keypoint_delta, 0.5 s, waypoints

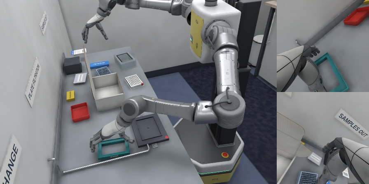R -295 485 1243, 0 100 0, -100 0 -9, 104, tips 9 -10 133, 25 112 135, 7 113 135, -11 113 131. L -177 739 653, -1 100 0, 99 1 15, 104, tips 6 33 120, 25 -135 119, 7 -135 120, -11 -135 116. Base. Camera 769, -5 58 81, 100 9 0

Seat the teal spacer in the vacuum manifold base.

R500500500500500500500500500 L500520500500500500500501500t500494506i500509508m500511508r500510508 B500500500
